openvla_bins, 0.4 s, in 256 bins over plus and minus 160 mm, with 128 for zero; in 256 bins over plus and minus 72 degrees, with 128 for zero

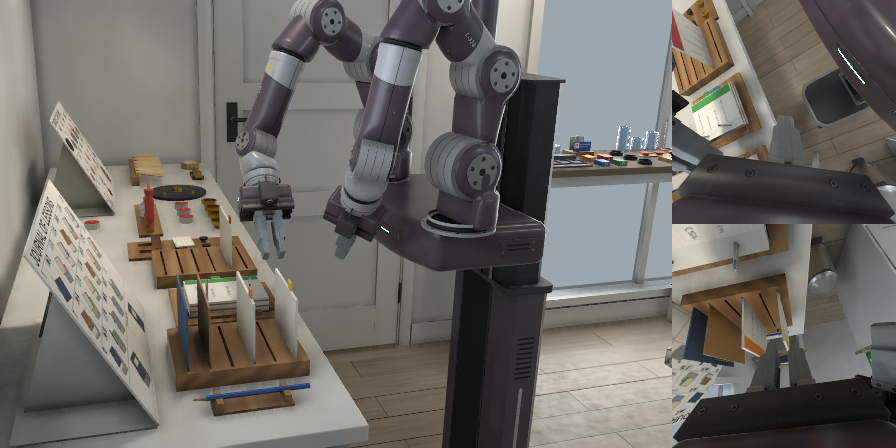R -112 46 1285, 18 87 -45, 96 -5 29, 17. L 13 46 1321, -21 67 71, 88 44 -16, 0. Base. Camera 1426, 3 -96 -28

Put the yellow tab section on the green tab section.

133 152 116 128 128 128 46 128 128 128 128 128 128 1 128 128 128
